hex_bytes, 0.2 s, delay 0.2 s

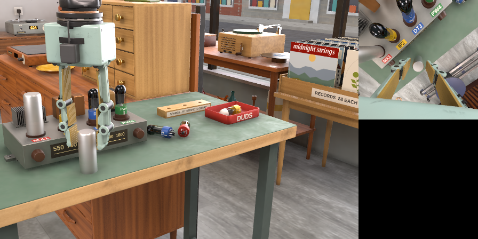R -196 308 813, 0 100 0, 97 0 -23, 58. Camera 393, 1 31 95, 100 -2 0

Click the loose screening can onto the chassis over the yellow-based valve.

7FF80080A800800800E61
